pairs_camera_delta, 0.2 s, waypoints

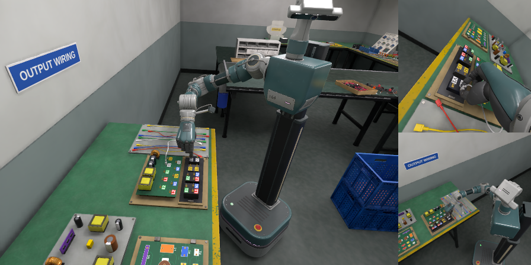R -33 92 908, 5 89 46, -10 46 -88, 0, tips 12 40 123, 17 58 125, 7 45 63, -10 43 56, -22 42 51. Base. Camera 1425, 5 -84 -54

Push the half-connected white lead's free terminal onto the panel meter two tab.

position x=+0 y=-1 z=-2 rotation rx=+0.9 ry=-0.2 rz=-0.3 grip=+1 thumb thumb_x=+4 thumb_y=+7 thumb_z=-3 index index_x=+2 index_y=-11 index_z=-4 middle middle_x=+0 middle_y=-1 middle_z=+6 ring ring_x=+0 ring_y=-2 ring_z=+4 little little_x=+0 little_y=-1 little_z=+5 | base forward=+0 left=+0 turn_left=+0.0
